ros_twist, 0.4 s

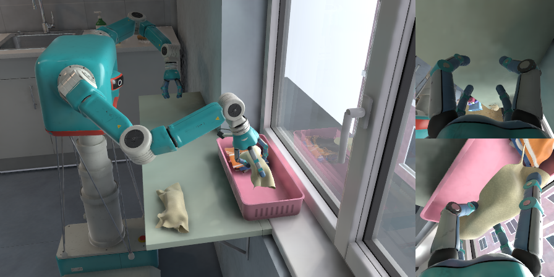R 593 -482 135, 39 1 -92, 92 4 39, 38, tips 0 -24 123, 85 0 117, 0 27 124, -84 0 118. L 371 246 89, -1 -35 -94, 85 49 -19, 69, tips 0 41 123, 42 0 123, 0 -41 123, -41 0 123. Base. Camera 305 -1492 768, 12 88 -47, 99 -14 -1

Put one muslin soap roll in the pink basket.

right_twist: {linear: {x: 0.086, y: 0.009, z: -0.044}, angular: {x: -0.01, y: -0.07, z: -0.01}}
right_gripper: {position: 0.023}
right_thumb: {thumb_x: 0.000, thumb_y: 0.000, thumb_z: 0.000}
right_index: {index_x: 0.000, index_y: 0.000, index_z: 0.000}
right_middle: {middle_x: 0.000, middle_y: 0.000, middle_z: 0.000}
right_ring: {ring_x: 0.000, ring_y: 0.000, ring_z: 0.000}
left_twist: {linear: {x: 0.000, y: 0.000, z: 0.000}, angular: {x: 0.00, y: 0.00, z: 0.00}}
left_gripper: {position: 0.070}
left_thumb: {thumb_x: 0.000, thumb_y: 0.000, thumb_z: 0.000}
left_index: {index_x: 0.000, index_y: 0.000, index_z: 0.000}
left_middle: {middle_x: 0.000, middle_y: 0.000, middle_z: 0.000}
left_ring: {ring_x: 0.000, ring_y: 0.000, ring_z: 0.000}
cmd_vel: {linear: {x: 0.000, y: 0.000}, angular: {z: 0.000}}
